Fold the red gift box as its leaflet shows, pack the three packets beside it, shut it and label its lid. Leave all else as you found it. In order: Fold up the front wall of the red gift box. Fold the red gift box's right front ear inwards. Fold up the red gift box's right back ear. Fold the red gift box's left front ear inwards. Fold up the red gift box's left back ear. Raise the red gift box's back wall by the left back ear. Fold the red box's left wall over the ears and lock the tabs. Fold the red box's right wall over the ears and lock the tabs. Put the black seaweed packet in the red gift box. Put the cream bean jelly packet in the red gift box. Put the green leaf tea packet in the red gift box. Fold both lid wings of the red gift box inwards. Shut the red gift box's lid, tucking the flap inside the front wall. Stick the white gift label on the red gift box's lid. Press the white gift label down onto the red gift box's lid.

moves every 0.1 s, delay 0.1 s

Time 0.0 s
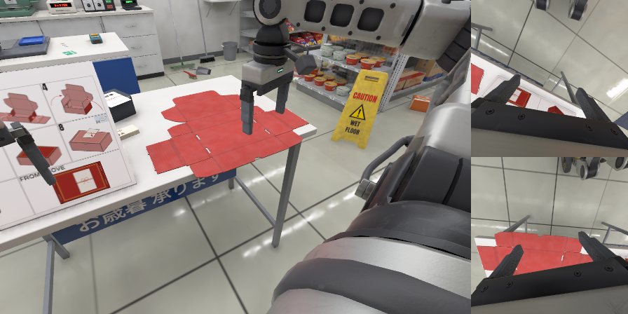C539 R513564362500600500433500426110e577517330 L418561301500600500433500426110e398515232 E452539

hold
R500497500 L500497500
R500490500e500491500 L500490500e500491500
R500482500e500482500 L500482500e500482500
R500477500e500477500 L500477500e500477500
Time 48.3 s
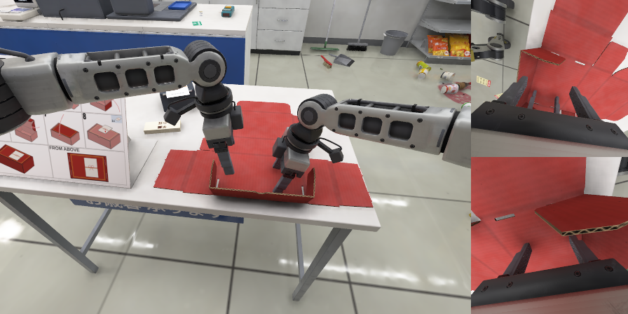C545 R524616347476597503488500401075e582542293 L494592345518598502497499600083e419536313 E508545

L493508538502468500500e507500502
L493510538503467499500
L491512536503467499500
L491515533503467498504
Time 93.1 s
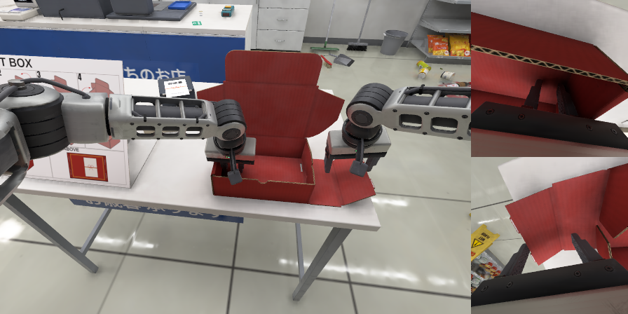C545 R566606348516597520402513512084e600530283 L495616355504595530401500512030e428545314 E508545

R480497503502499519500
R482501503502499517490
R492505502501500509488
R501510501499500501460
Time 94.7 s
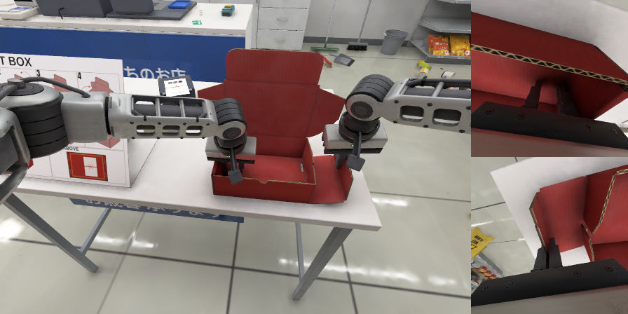C545 R562603347518597519402516511002e598529284 L496615355504595530401500512030e429545314 E508545

R490483504502499487500
R489485504502499487500
R488486505502499488500
R486487505503498488500
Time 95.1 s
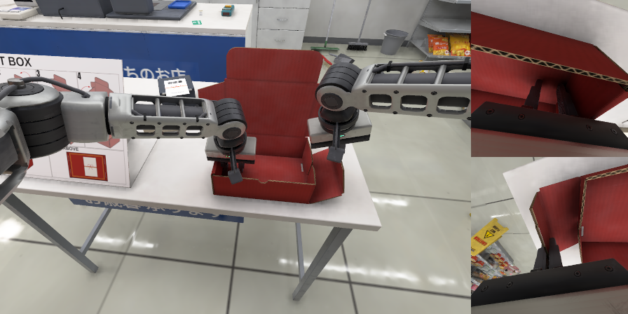C545 R557597348535592518406533511002e589525290 L496615355504595530401500512030e428545314 E508545

R485489505503498489500e475491511
R483493505e480494508
R481497505504498500516e489497504
R479501505504498505500
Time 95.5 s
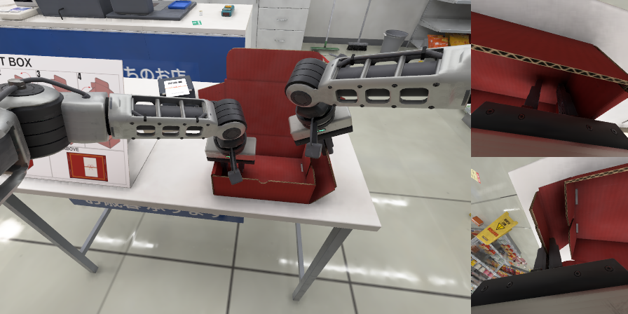C545 R551593349545587518411544511005e579523295 L496615355504595530401500512029e429545314 E508545

R479504504503499509525
R478503504503499511500
R479501503503499512514
R479500503502499513500
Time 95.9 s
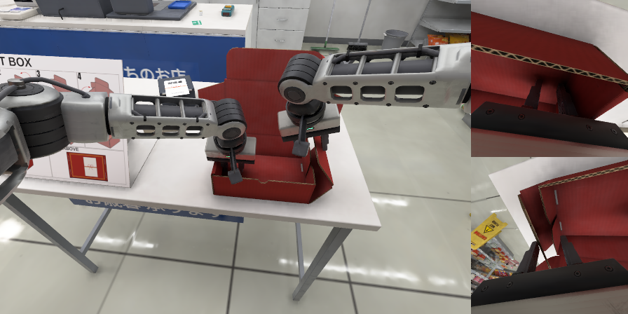C545 R540593350531592524405529511057e578524295 L496615355504595530401500512029e428545314 E508545

R479499503501500514508
R481500503501500512500
R483502503501500509500
R485505503501500508500e500501500
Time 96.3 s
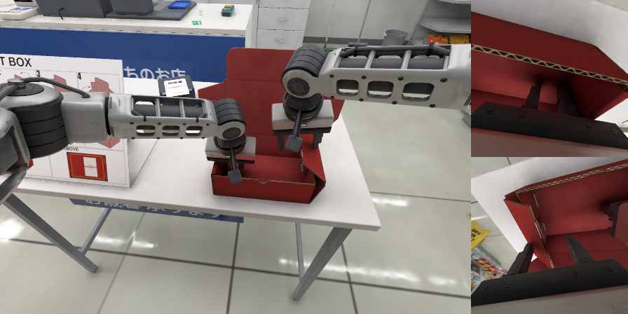C545 R532592351515595526401513511065e580525295 L496615355504595530401500512029e428545314 E508545

R486508503502500507500e499503501
R488511503502500504500
R489514503502500502500
R491516502502500501500
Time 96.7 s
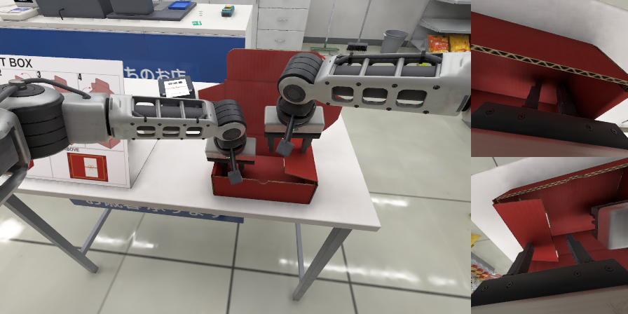C545 R527595352509595529401506512066e579527295 L496616355504595530401500512029e429545314 E508545

R494517502502500499497
R498517501501499498500
R502518501501500497493
R507518501501500497500
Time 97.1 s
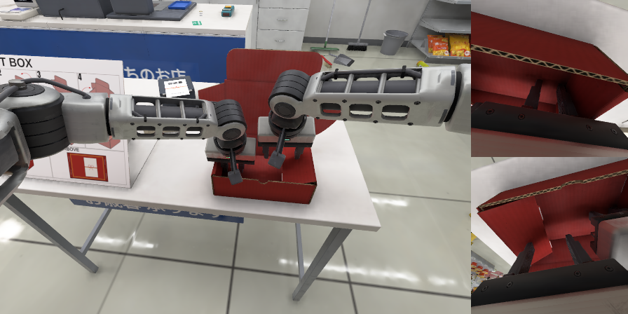C545 R526601352512594532401509511058e577530296 L496616355504595530401500512029e429545314 E508545

R510517501501500497492
R512516500
R513515500500500499493
R514515500500500500500
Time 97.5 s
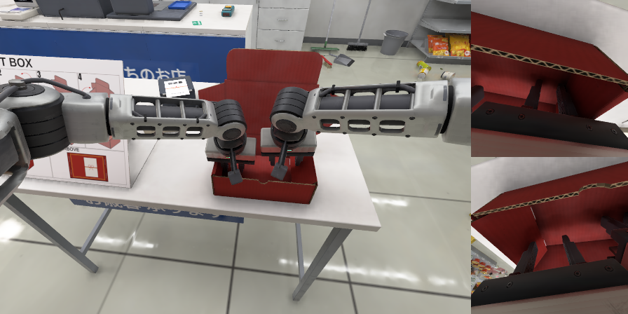C545 R529606352515593533401512511043e578532296 L496616355504595530401501512029e429545314 E508545

R513514500501500502494
R516516500502500502500
R517516500503500502496e515505493
R517516500505501502500e516505492
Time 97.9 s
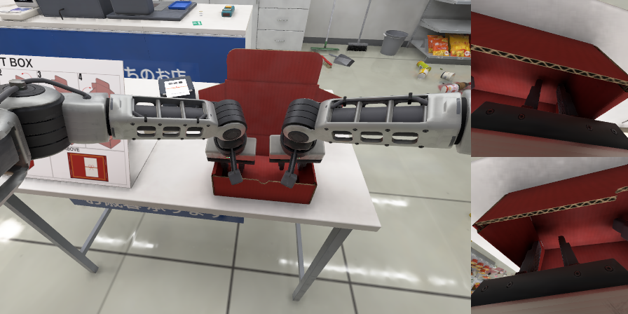C545 R534610351512592537401509511031e582534294 L496616355504595530401501512029e429545314 E508545

R515515500506501502500e515506492
R515516499505501501500e511507494
R514516500505500500500
R512516500
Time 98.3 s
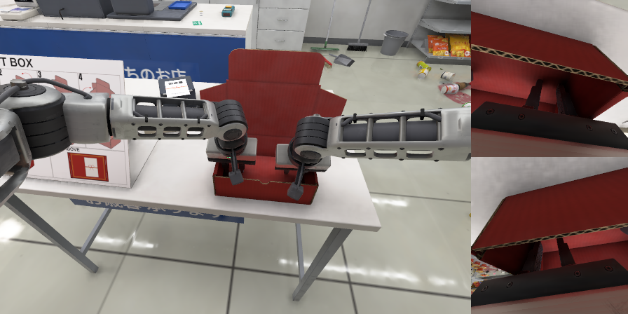C545 R536613351509588546401504510030e587536292 L496616355504595530401501512028e429545314 E508545

R511517500502501499500
R511517500
L496514500499500501503
L496514500499500501503
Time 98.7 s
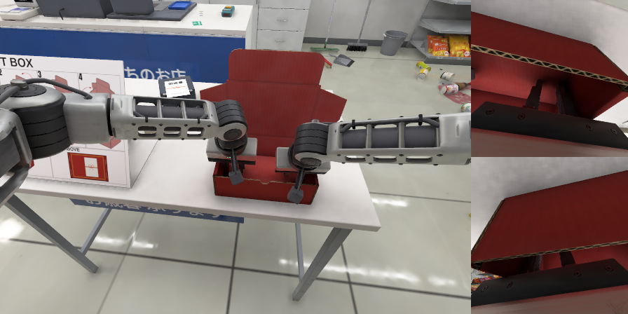C545 R536614351510588547401506510030e587537292 L496616355504595530401501512028e429545314 E508545

L496514500499499501503
hold
hold
R506510499495501503500 L498509500
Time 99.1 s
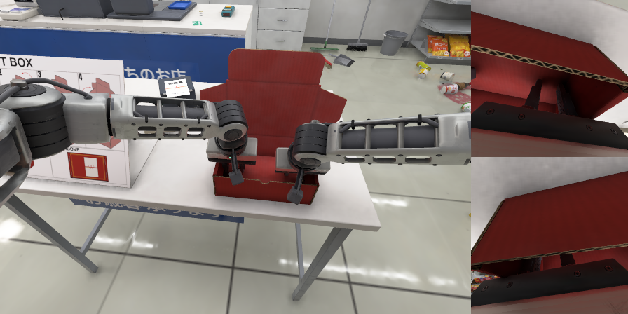C545 R536614351510588547401506510030e587537292 L496616355504595530401501512029e429545314 E508545

R501506498490502505488 L500504499499500501489
R498500499488502506500 L502498498
R493491500489500506490 L505490497499500500488
R494470499493500504500e502482500 L503468498
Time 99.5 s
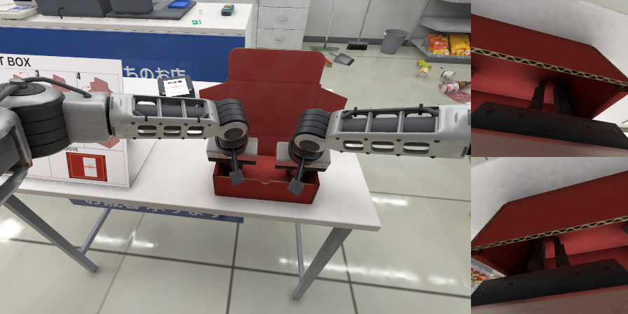C545 R535614349506594533401502512007e586536291 L497615354503596529401500512007e429545313 E508545

R497452498498500502500e506473497 L500449497e497488502
R500443497e509470495 L499441497e493469502
R499444496499498500500e506471495 L496442496e492462502
R497448493497491499500e502484498 L485445495497499500500e485468498
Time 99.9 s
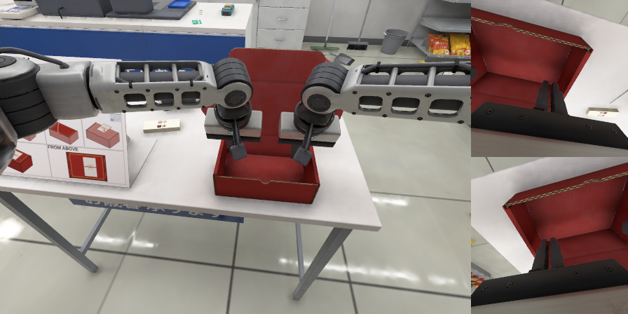C545 R533591348503596529401500511006e588524290 L496590352503596529401500512006e426532314 E508545

R494451489494484498516e502477495 L472451491493499501517e477477494
R492454484491476497500e499473496 L462454490491499501500e472479490
R491453482490471497526 L458456488490498501534e470481488
R490455480489469497500 L455456488489498501500e471481486
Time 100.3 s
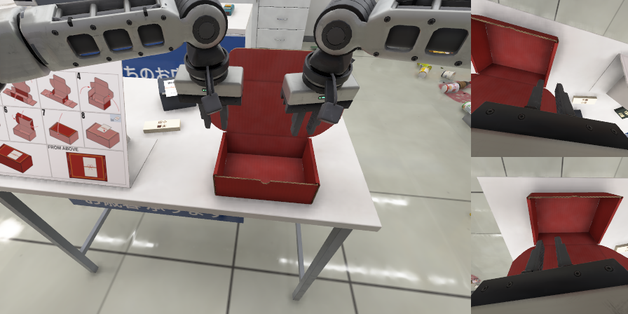C545 R531573343499598520401502484037e589516288 L484572349502598520401500510038e418525312 E508545

R491456481489469496540 L455457487488498501540
R491455481489469496540 L454456487489498501540
R492458482490471497515 L457459488490499501513e481483486
R495474488494482498500 L473474493493499501500e490486491
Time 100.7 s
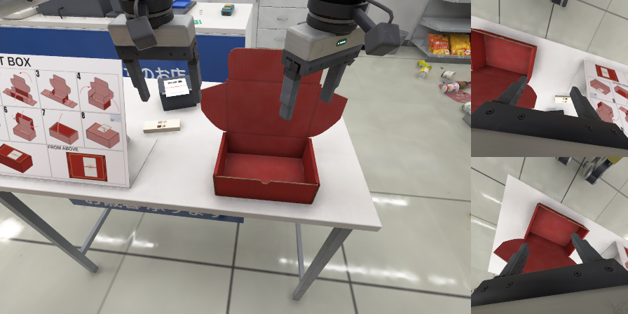C545 R527551334499600502422500438089e583507289 L463551343501600503400501507088e404516304 E508545

R498491496498493499500
R501501500 L499500500499500501500
L500501500
R500501500
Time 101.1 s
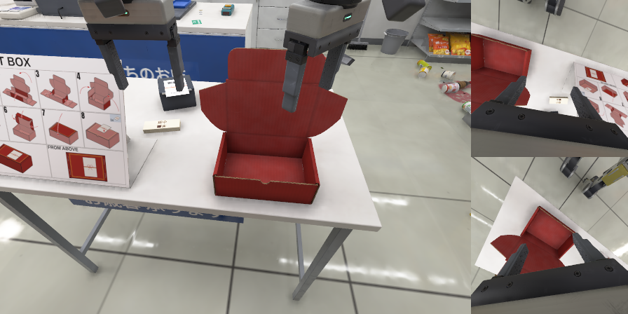C545 R526548333500600500426500433089e582506289 L461549342500600500400500507088e403514303 E508545

R500496500e499494500 L500496500e500496500
R500488500e499486500 L500488501e500488500
R500480500e499480500 L500480500e500481500
R500475500e499478500 L500475500e501478500
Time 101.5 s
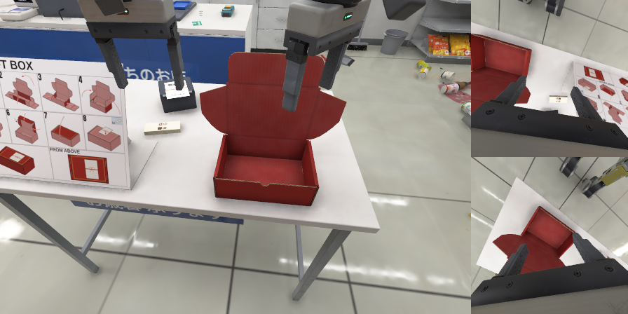C545 R526548333500600500426500433089e582505289 L461548342500600500400500507088e404514303 E508545

R500476500e499478500 L500476500e501478500
R500479500e499480500 L500480500e500480500
R500483501e500482501 L500483500e500482500
R500482501e500481501 L500482500e500481500
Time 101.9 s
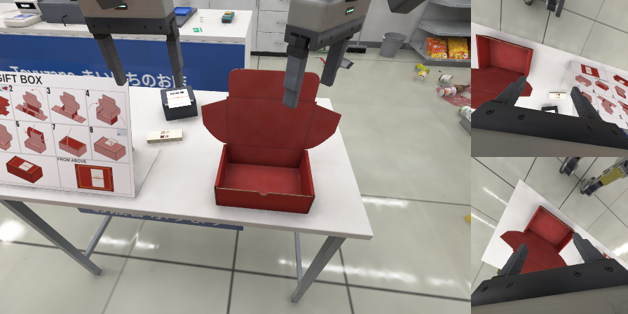C545 R526547333500600500426500433089e582505289 L461547342500600500400500507088e404513303 E508545

R500481500e500480500 L500481500e500480500
R500485499e501482500 L500485500e499482500
R500493500e501490501 Le499490500
Re500497501
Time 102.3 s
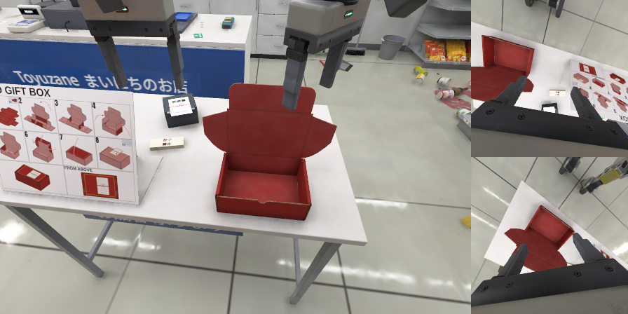C545 R526548333500600500426500433089e582506289 L461549342500600500400500507088e404514303 E508545

hold
hold
hold
hold
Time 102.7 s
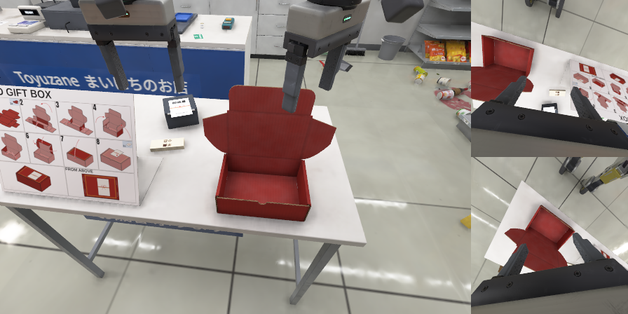C545 R526548333500600500426500433089e582506289 L461549342500600500400500507088e403514303 E508545

R500500500 B499500505
B497500513
B494500523
B491500532
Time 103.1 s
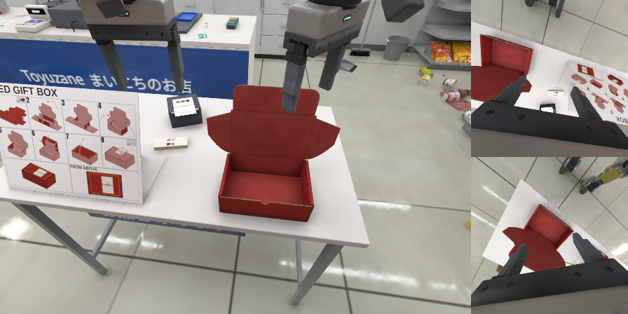C545 R526548333500600500426500433089e583506288 L461549342500600500400500507088e404514304 E508545

B489500541
R499500500 L499500499 B487499549
B486499556
L499500500 B484499563
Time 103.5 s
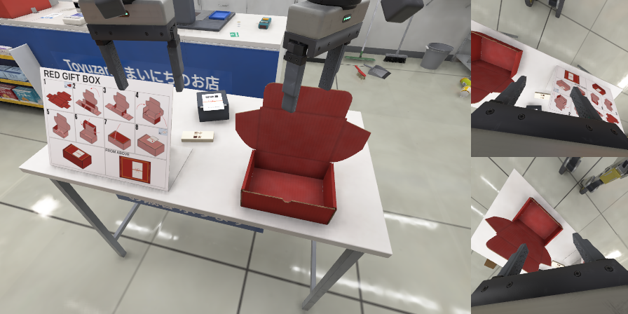C545 R526549333500600500426500433089e582506289 L461549342500600500400500507088e403514303 E508545

B482499569
B481499574
R499499499 L499499499 B480499578
B479498580
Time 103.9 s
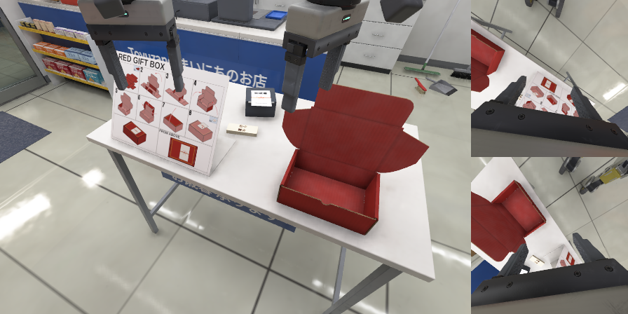C545 R526549333500600500426500433089e584506287 L460549342500600500400500507088e406514307 E508545

B479498582
B479498583
B479498582
B479499580
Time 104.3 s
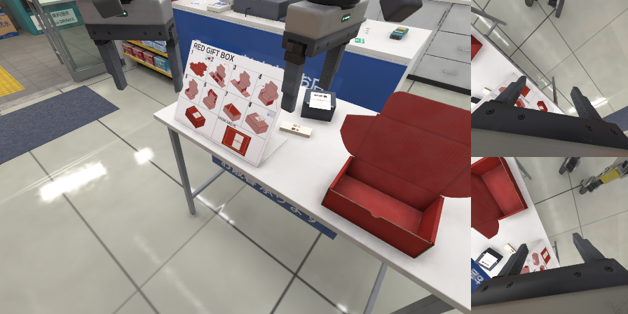C545 R526548333500600500426500433089e582505289 L460549342500600500400500507088e403514303 E508545

B480499578
R500500500 B481499574
B482498569
B484499563
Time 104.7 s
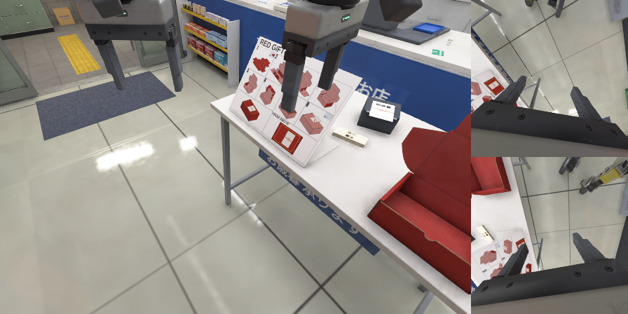C545 R526548333500600500426500433089e582505289 L460549342500600500400500507088e403514303 E508545

L501500500 B486499557
B488500549
R501501500 B489500541
L501500500 B491500532
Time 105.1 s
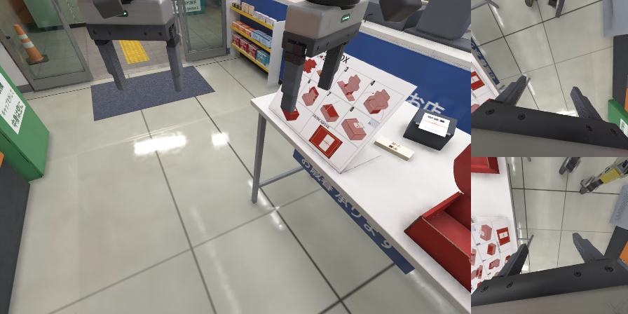C545 R526548333500600500426500433089e583506288 L460549342500600500400500507088e405514305 E508545

R501500500 B494499523
L502500500 B497500514
R502500501 B500500506
L501500501 B507500505
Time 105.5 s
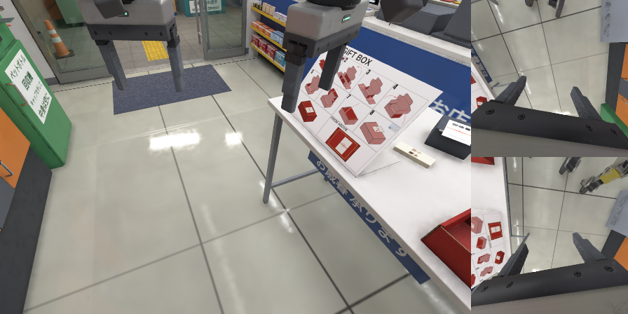C545 R526548333500600500426500433089e582506289 L461549342500600500400500507088e403514303 E508545

B518500511
B529501520
B540501528
L498501501 B548501534
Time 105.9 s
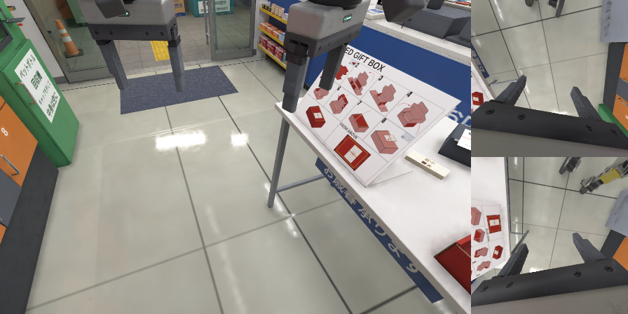C545 R526548333500600500426500433089e582506289 L461549342500600500400500507088e404514303 E508545

R499501501 B556502539
B561503543
B566503546
B567503547
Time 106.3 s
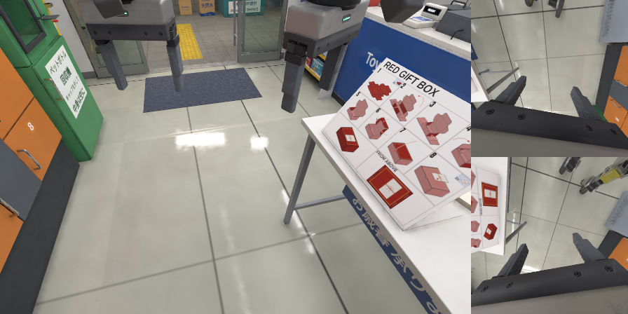C545 R526549333500600500426500433089e582506284 L461549342500600500400500507088e404514301 E508545

B568503547
B566503546
B562502544
B556502540
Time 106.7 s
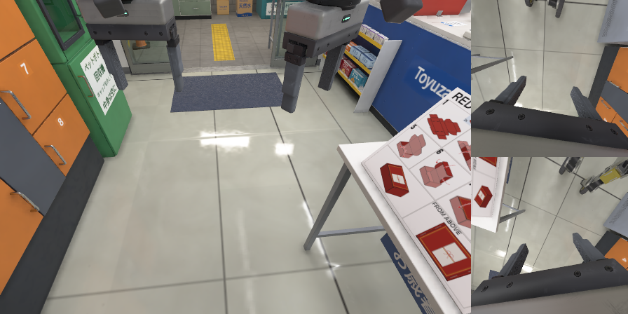C545 R526549333500600500426500433089e582506288 L461549342500600500400500507088e403514303 E508545

R500499498500500500500 B549502535
B541501529
L500500499 B531501522
B520500514
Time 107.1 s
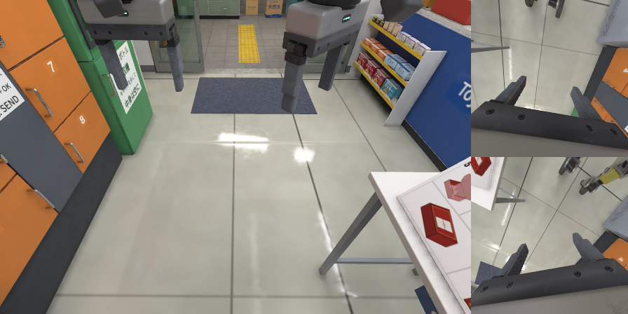C545 R526549333500600500426499433089e582506288 L461549342500600500400500507088e403514302 E508545

R501499498 L501499498 B509500506
B504500499
L501499499 B505500491
B509500482
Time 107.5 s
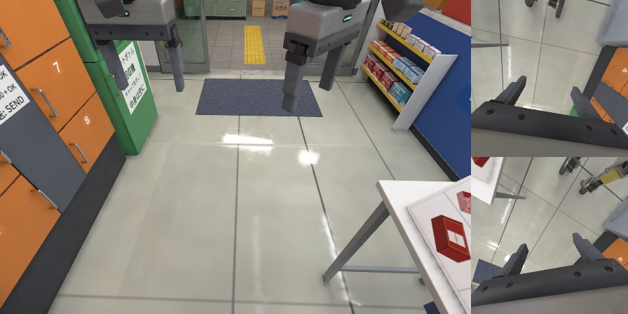C545 R526548333500600500426500433089e582506289 L461549342500600500400500507088e404514304 E508545

B515500473
B520499466
R501500501 B524499459
L501500501 B527499452
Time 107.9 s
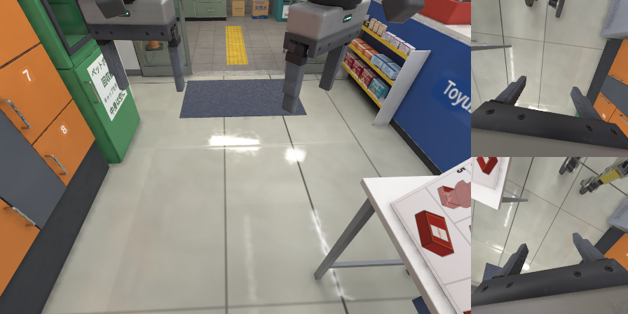C545 R526548333500600500426500433089e582506289 L461549342500600500400500507088e404514303 E508545

R501500500 B531499445
B534498439
B537497433
L502500500 B540497428
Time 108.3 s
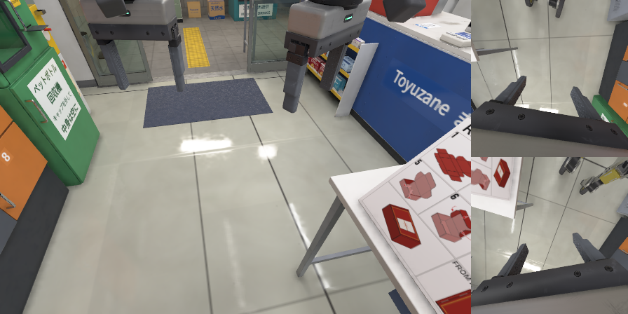C545 R526548333500600500426500433089e583506289 L461549342500600500400500507088e404514303 E508545

L502500500 B542497425
R501501500 B544497422
B545497419
R501500500500501500500 B546497417
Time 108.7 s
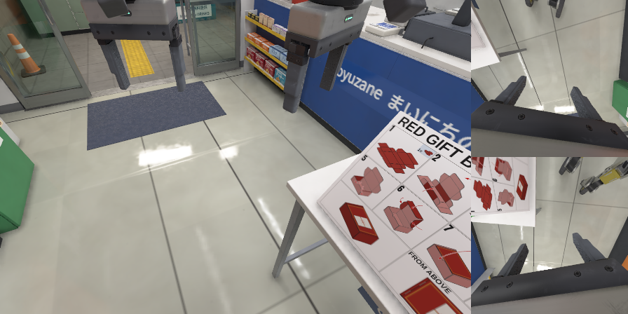C545 R526548333500600500426500433089e580506289 L461549342500600500400500507088e401514298 E508545

B547496416
B547496416
R501500500 B546496416
B545497418
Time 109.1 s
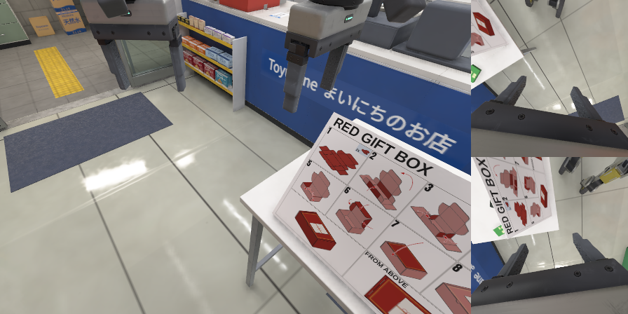C545 R526549333500600500425500434089e580506289 L461549342500600500400500507088e401514298 E508545

B544497420
B543497423
L500500500 B541497427
B538498432
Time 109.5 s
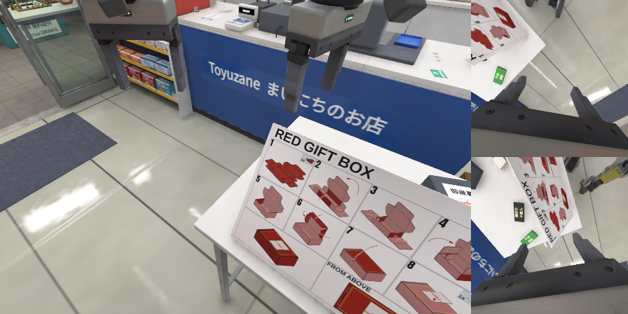C545 R527548333500600500425500434089e580506289 L461549342500600500400500507088e402514299 E508545

B535498438
B532498443
B528498449
R500500500 B524499456
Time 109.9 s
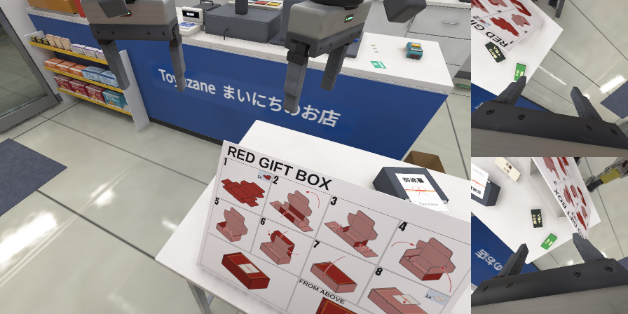C545 R526549333500600500425500434089e582506288 L461549342500600500400500507088e404514303 E508545

L499500499 B520500464
R498499499 B516500472
L498500499 B512500479
R499500500500499500500 B507500487
